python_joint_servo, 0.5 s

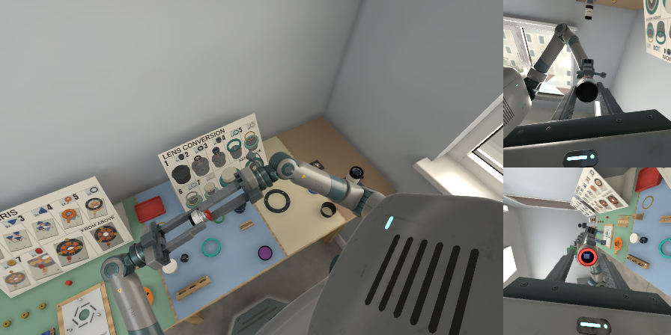R joints 26 29 -38 123 -94 56 59, 454 59 319, 0 97 -26, -10 -26 -96, 63. L joints 3 11 5 106 -64 87 -55, 453 93 309, 0 -97 26, 96 -7 -26, 50. Torso joints 923. Base. Camera 123 120 1004, 49 -30 -82, -49 -87 3
right.servo_j([0.445, 0.504, -0.666, 2.155, -1.647, 0.969, 1.031])
right.gripper.move(0.063)
left.servo_j([0.049, 0.200, 0.087, 1.856, -1.111, 1.511, -0.959])
left.gripper.move(0.050)
torso.move(0.923)
base.move(0.000, 0.000, 0.000)

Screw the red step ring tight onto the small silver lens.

right.servo_j([0.463, 0.526, -0.698, 2.150, -1.627, 0.929, -0.163])
left.servo_j([0.047, 0.384, -0.096, 1.861, -0.968, 1.310, 0.113])
left.gripper.move(0.039)
